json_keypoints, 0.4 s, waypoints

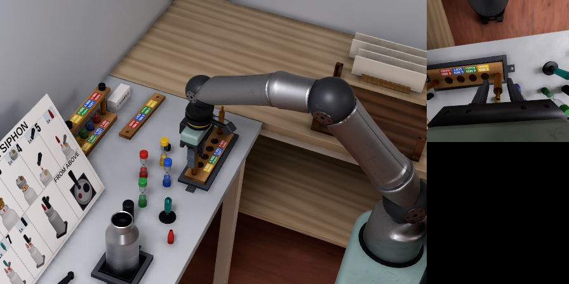R 580 16 76, 0 0 -100, 4 100 0, 40. Camera 126 1301 1354, 23 -71 -67, -93 -37 8
{"arm": {"points": [579.2, 15.4, 196.1, 578.2, -14.1, 76.0, 580.8, 45.4, 76.2]}}

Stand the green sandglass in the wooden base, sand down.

{"arm": {"points": [574.4, 19.7, 245.3, 598.5, -3.8, 126.3, 567.5, 47.0, 124.9]}}
